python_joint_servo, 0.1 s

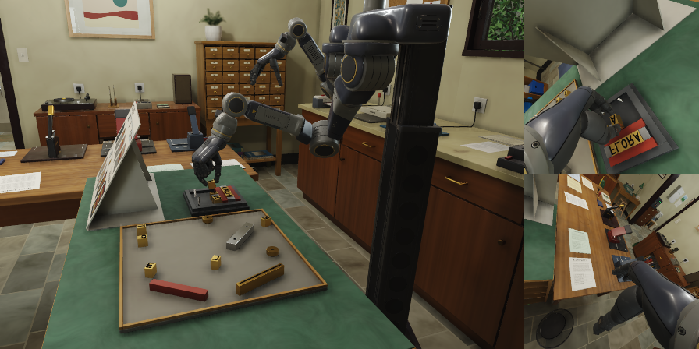R joints 93 72 -43 122 75 -108 27, 340 -402 312, 0 0 -100, 97 -26 0, 96, tips 15 -12 123, 21 106 124, 4 106 125, -13 107 122, -28 104 102. L joints -66 44 69 97 -48 -83 8, 486 107 68, -18 -6 -98, -91 -37 19, 8, tips 15 -31 124, 16 -62 125, 7 -45 63, -10 -43 56, -22 -41 51. Torso joints 582. Base. Camera 297 1156 446, 3 -95 -32, -100 -4 2
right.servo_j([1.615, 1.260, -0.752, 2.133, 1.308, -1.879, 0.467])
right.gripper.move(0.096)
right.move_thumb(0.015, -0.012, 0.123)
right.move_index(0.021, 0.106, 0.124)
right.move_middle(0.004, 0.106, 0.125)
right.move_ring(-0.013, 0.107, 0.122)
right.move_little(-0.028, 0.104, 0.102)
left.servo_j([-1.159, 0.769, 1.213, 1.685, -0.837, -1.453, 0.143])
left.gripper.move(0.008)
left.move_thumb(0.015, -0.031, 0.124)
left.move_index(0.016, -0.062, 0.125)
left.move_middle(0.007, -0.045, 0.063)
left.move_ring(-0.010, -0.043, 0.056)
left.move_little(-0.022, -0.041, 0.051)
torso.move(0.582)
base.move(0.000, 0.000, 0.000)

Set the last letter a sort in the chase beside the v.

right.servo_j([1.614, 1.262, -0.750, 2.132, 1.310, -1.880, 0.468])
left.servo_j([-1.168, 0.771, 1.213, 1.681, -0.831, -1.454, 0.142])
left.gripper.move(0.000)
left.move_thumb(0.016, -0.043, 0.120)
left.move_index(0.018, -0.049, 0.121)
left.move_middle(0.007, -0.045, 0.062)
left.move_ring(-0.010, -0.043, 0.055)
left.move_little(-0.021, -0.041, 0.051)
